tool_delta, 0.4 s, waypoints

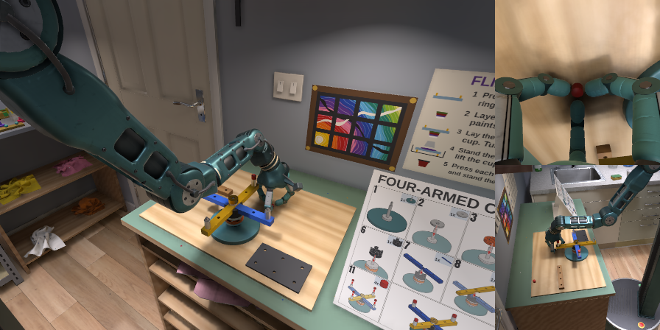R 72 532 655, 0 100 0, -97 0 -23, 22, tips 0 -19 137, 17 10 136, -17 10 137. Base. Camera 547, -1 50 87, 100 1 0

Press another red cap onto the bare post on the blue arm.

R500500500500500500485t500509500i494497500m508496500 B500500500
